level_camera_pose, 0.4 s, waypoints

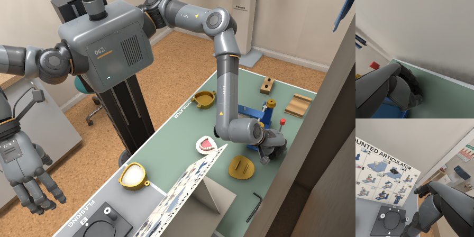R -357 456 249, 0 100 1, 49 1 -87, 96, tips 17 -13 122, 29 106 123, 6 107 125, -18 107 121. L 231 743 447, 4 100 1, -91 4 -41, 23, tips 17 -27 123, 25 -66 124, 6 -68 124, -13 -40 61. Base. Camera 766, -10 75 66, 99 14 0
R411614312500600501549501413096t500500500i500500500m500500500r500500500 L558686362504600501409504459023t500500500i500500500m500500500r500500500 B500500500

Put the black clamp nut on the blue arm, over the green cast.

L558668362504600501409504459009t500492498i500503500m500506498r500499497
